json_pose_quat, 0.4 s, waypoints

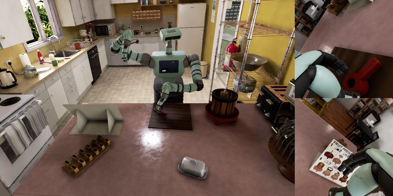R 354 -348 458, 0 0 -100, 95 -30 0, 34, tips 13 16 104, 20 62 105, 5 63 105. L 481 -82 52, 0 0 -100, -87 49 0, 43, tips 13 -12 104, 20 -68 105, 6 -68 105. Base. Camera 1707 -44 879, -86 -10 -50, -8 100 -5
{"right": {"position": [0.354, -0.348, 0.458], "rotation": [0.003, -0.805, -0.593, 0.000], "gripper": 0.034, "thumb": [0.013, 0.016, 0.104], "index": [0.020, 0.062, 0.105], "middle": [0.005, 0.063, 0.105]}, "left": {"position": [0.481, -0.082, 0.052], "rotation": [0.000, -0.505, 0.863, 0.001], "gripper": 0.043, "thumb": [0.013, -0.012, 0.104], "index": [0.020, -0.068, 0.105], "middle": [0.006, -0.068, 0.105]}, "base": [0.000, 0.000, 0.000]}

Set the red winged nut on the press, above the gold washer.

{"right": {"middle": [0.006, 0.063, 0.105]}, "left": {"position": [0.480, -0.082, 0.034], "rotation": [-0.001, -0.506, 0.862, 0.001], "gripper": 0.042, "thumb": [0.013, -0.012, 0.105], "index": [0.020, -0.067, 0.105], "middle": [0.006, -0.067, 0.105]}}
